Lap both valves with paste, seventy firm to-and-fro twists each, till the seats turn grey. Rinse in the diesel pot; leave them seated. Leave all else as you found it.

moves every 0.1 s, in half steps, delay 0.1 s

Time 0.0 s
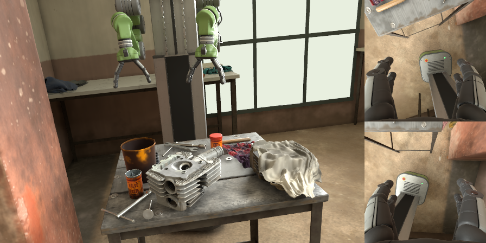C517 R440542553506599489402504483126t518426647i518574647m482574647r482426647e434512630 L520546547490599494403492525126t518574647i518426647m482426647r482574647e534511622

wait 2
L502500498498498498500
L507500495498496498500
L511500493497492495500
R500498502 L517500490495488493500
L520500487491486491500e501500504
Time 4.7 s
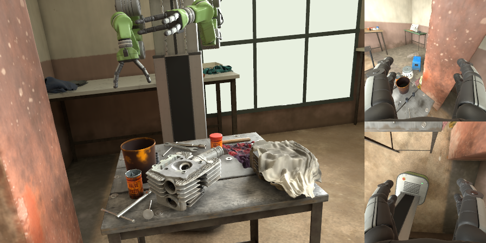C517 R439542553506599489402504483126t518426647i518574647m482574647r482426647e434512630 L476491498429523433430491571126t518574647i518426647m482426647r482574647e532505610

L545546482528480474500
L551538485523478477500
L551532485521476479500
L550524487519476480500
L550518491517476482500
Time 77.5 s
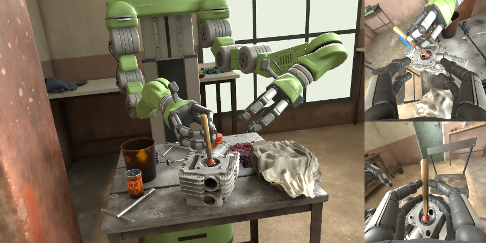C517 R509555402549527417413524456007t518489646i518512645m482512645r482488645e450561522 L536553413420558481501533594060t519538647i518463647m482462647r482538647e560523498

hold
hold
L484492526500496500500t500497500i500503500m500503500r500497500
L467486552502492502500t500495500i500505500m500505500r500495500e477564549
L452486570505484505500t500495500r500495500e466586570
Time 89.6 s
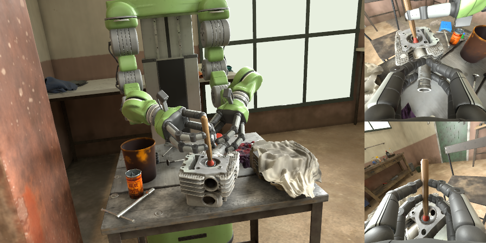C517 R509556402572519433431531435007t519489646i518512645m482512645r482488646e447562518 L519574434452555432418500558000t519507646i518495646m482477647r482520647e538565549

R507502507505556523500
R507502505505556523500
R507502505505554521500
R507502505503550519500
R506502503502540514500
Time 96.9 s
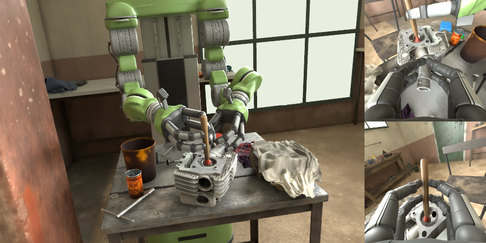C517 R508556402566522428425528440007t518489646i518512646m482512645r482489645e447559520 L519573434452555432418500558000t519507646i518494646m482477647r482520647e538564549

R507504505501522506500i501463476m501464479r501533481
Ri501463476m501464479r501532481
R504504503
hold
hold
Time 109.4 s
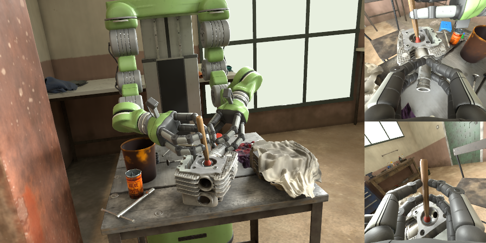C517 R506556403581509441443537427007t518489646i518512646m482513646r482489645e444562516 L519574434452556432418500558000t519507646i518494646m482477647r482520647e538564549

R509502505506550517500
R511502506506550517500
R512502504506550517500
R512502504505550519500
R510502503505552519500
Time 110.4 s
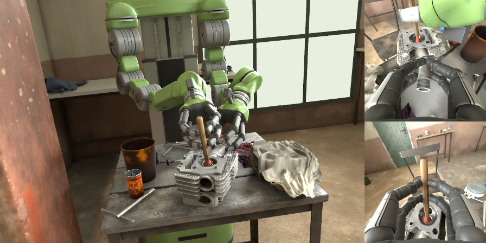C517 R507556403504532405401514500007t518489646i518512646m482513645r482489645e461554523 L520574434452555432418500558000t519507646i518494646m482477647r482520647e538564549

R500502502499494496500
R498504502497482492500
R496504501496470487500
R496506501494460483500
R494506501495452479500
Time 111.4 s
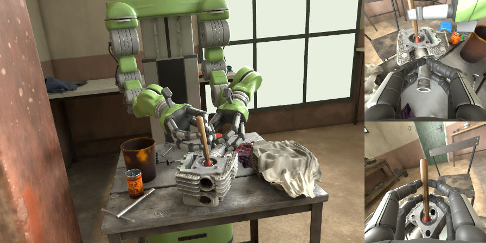C517 R507556403557520420419531450007t518488646i518512645m482512645r482489645e447558525 L519574434452555432418500558000t519507646i518494646m482477647r482520647e538564549

R498504500493456481500
R498504502494464483500
R500502502498474488500
R502502502499486494500
R503500505500500500500
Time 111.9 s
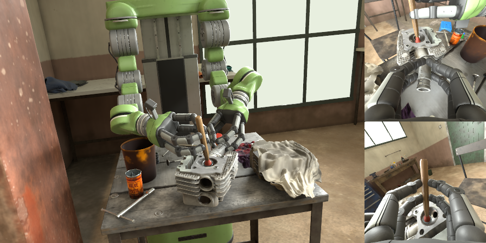C517 R506556403584507445447538424007t518488646i518511645m482513645r482489645e443559513 L519574434452556432418500558000t519507646i518494646m482477647r482520647e538564549

R505500507501512504500
R507500507503524508500
R507502505507536511500
R509502505506544515500
R509502507506548517500
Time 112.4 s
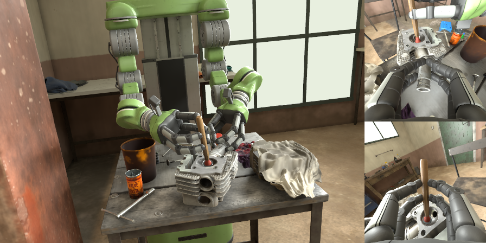C517 R506556403574513434434536434007t518488646i518512645m482513645r482489645e444560519 L519574434452556432418500558000t519507646i518494646m482477647r482520647e538564549

R509502505506550517500
R510502503505550519500
R510502503505550519500
R510502501506552517500
R508502501504550515500
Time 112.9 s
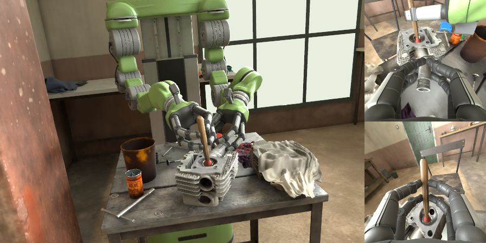C517 R507556403540526412409525467007t518488646i518512645m482512645r482489645e451553527 L519573434452555432418500558000t519507646i518494646m482477647r482520647e538564549

R506502501502544514500
R504502501503532510500
R504502501501520506500
R502502500500512502500
hold
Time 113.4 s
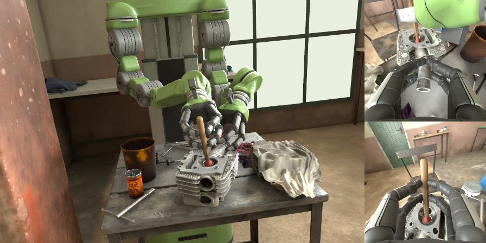C517 R508556403501532405401512503007t518488646i518512645m482512645r482489645e462550523 L520574434452555432418500558000t519507646i518494646m482477647r482520647e538564549

hold
hold
hold
hold
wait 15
R500502502498494498500
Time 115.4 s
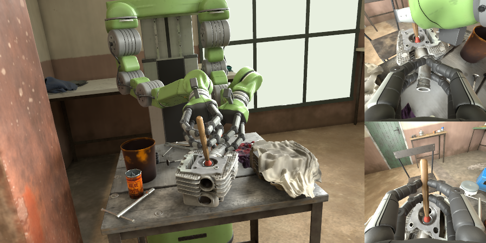C517 R507556403499532405401512506007t518488646i518512645m482512645r482489645e463550522 L519574434452555432418500558000t519507646i518494646m482477647r482520647e538564549

R498504502499488494500
R496504501497478490500
R498504502496468485500
R496506501494458483500
R496506501495452481500i500463476m500463478r500531483
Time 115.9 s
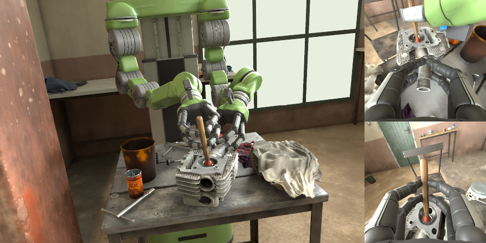C517 R507556403516531406402518490007t518488646i518511645m482513645r482489646e457552525 L519574434452555432418500558000t519507646i518494646m482477647r482520647e538564549

R494506501495454481500
R494506501495458481500
R494506499495458479500m500463477
R496508499493454479500
R496506499493450479500
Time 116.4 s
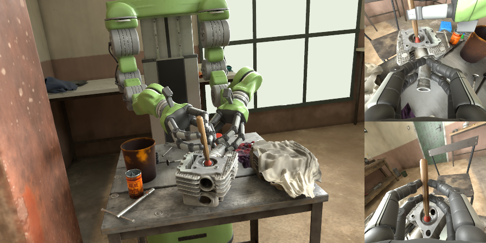C517 R507556403556521420418531451007t518488646i518512645m482513645r482489646e447554525 L519574434452555432418500558000t519507646i518494646m482477647r482520647e538564549

R498504502495454481500
R498504502494462483500
R500504502496472487500
R502502502499484492500
R503502505500498498500
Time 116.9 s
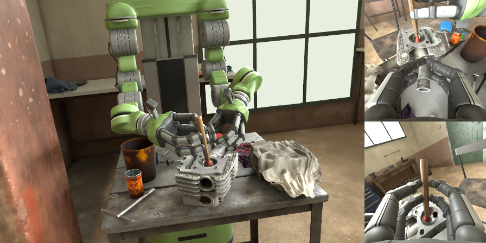C517 R506556403583507445447538424007t518488646i518512645m482513646r482489646e443558513 L519574434452556432418500558000t519507646i518494646m482477647r482520647e538564549

R503502505502510502500
R505502507503522508500e510526530 Le500498498
R507502507504532513500
R509502507506542515500
R509502505508548517500
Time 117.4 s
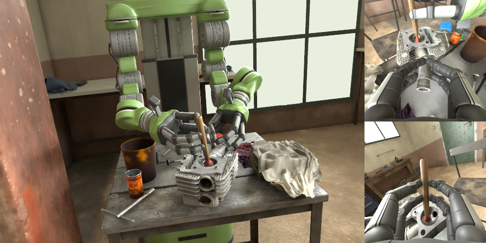C517 R506556403575512435436536432007t518489646i518512645m482513646r482489646e444561518 L519574434452555432418500558000t519507646i518494646m482477647r482520647e538564549

R507502505506548517500
R507502505504546515500
R510504503506544517500
R510504501505548519500
R508504501504550517500
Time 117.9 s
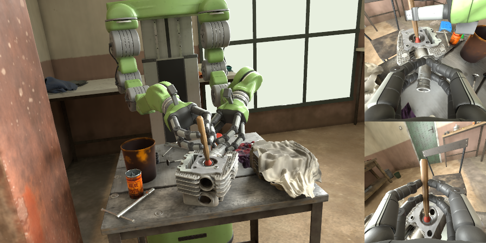C517 R507556403539526412409526467007t518489646i518512646m482513645r482489646e451554527 L519573434452555432418500558000t519507646i518494646m482477647r482520647e538564549

R506502501504546515500
R506502501502538512500
R504502501501528508500
hold
R500502500500500500500
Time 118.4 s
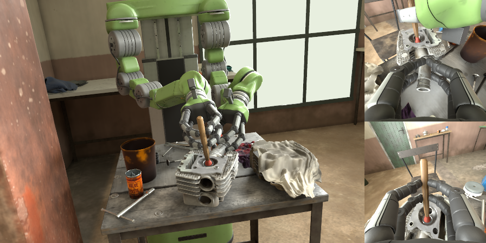C517 R508556403502532405401513502007t518489646i518512646m482513645r482489645e461551523 L520574434452555432418500558000t519507646i518494646m482477647r482520647e538564549

R498504502499488494500
R496504501495476489500
R496506501494466485500
R494506501495456481500
R494506501495450479500
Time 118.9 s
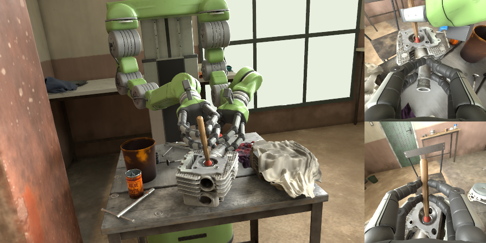C517 R508556403514531406402517491007t518488646i518512646m482513645r482489646e456553526 L519574434452555432418500558000t519507646i518494646m482477647r482520647e538564549

R494506501493452479500
R494506501493454481500
R494506499495454481500
R494506499495450479500
R496506499493452479500
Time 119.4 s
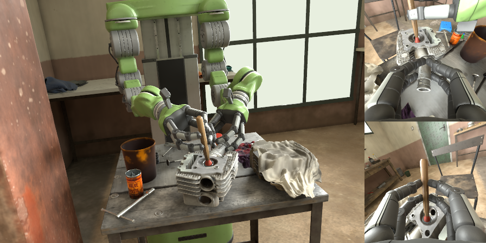C517 R507556403560519423422532447007t518488646i518512646m482513645r482489646e447556524 L519574434452555432418500558000t519507646i518494646m482477647r482520647e538564549

R498504500495458481500
R498502502496468485500
R499502504497478492500
R501502504499492496500 L500498502500500500500
R503502505500506500500
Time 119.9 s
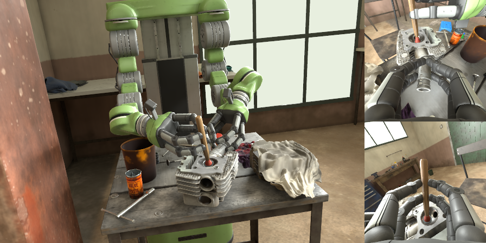C517 R506556403584507446448538424007t518488646i518512645m482513646r482489646e443558513 L519574434452556432418500558000t519507646i518494646m482477647r482520647e538564549

R505502507503518506500
R505502507505528511500
R507502505506538515500r500531482
R507502505508546517500
R507502505506548517500
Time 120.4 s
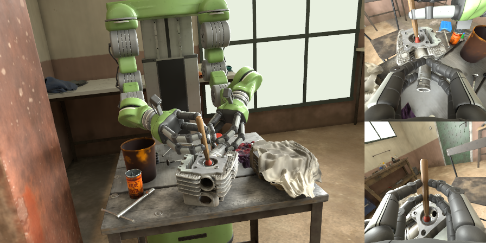C517 R507556403572514432432535436007t518489646i518512646m482512645r482489646e445558520 L519573435452556432418500558000t519507646i518494646m482477647r482520647e538564549

R507502505504548517500
R510502503506546517500
R510502503505548519500
R508502501505552519500
R506502501504548517500
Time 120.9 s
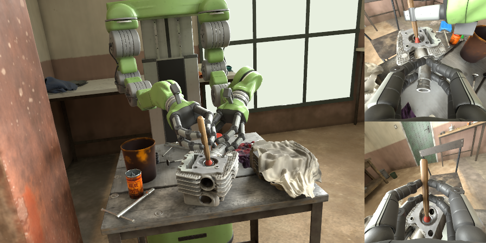C517 R508556403534528410407524472007t518489646i518512646m482513645r482489646e452550527 L519573435452556432418500558000t519507646i518494646m482477647r482520647e538564549

R504502501502542514500
R502502500501530510500
R500502500501520506500
L498500500
hold
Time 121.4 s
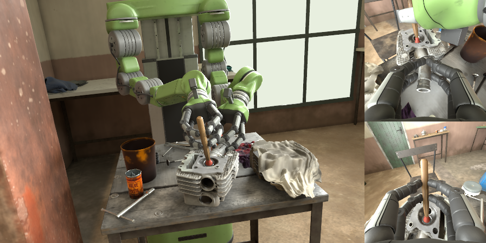C517 R508556403500532405401513504007t518489646i518512646m482512645r482489646e462548523 L520573434452556432418500558000t519507646i518494646m482477647r482520647e538564549

hold
hold
R500502500
hold
hold
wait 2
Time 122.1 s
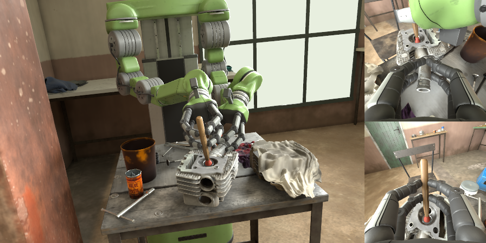C517 R508556403499533406401512505007t518489646i518512646m482513645r482489646e462548523 L519573434452556432418500558000t519507646i518494646m482477647r482520647e538564549

hold
hold
hold
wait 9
R502504500499496496500
R500504500497488494500
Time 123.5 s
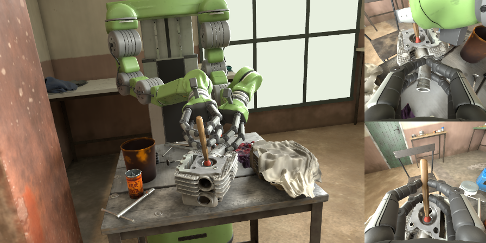C517 R507556403499533405401512505007t518488646i518512646m482513646r482490645e462548523 L519573434452556432418500558000t519507646i518494646m482477647r482520647e538564549

R498504502495478489500
R497506504496468485500
R498506502496458483500
R498508502495452481500
R496508501495456479500
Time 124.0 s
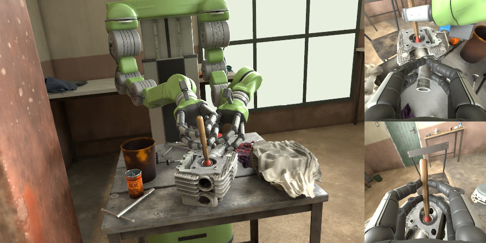C517 R507556403524530408404520481007t518488646i518511646m482513646r482490645e454549527 L519573434452556432418500558000t519507646i518494646m482477647r482520647e538564549

R494506501495462481500
R496506499494464483500
R496508499495460481500
R498506500495452479500
R498506500495452479500
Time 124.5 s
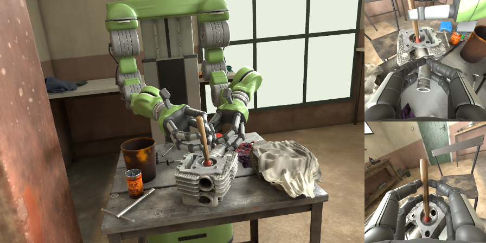C517 R506556403560519423422533447007t518488646i518512646m482513645r482489645e446553525 L519573434452556432418500558000t519507646i518494646m482477647r482520647e538564549

R498504500495458481500
R500504502496468487500e488514456 Le500498498
R502502502497478492500
R503502505499492496500
R505502505500504500500
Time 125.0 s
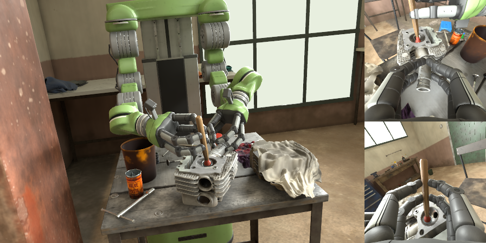C517 R506556403584507446448538424007t518488646i518511646m482513646r482490645e443557513 L519574434452556432418500558000t519507646i518494646m482477647r482520647e538564549

R507502507503518505500
R507502507505530509500
R509502507506538515500
R511504506506544517500
R509504505506546515500
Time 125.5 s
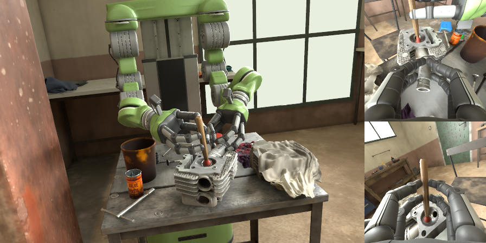C517 R506556403572514432432535436007t518488646i518512646m482513646r482490645e445557520 L519574434452556432418500558000t519507646i518494646m482477647r482520647e538564549

R509504505506544515500
R512504504504540515500
R514504504504540515500
R512504502506546517500
R510504501506548517500
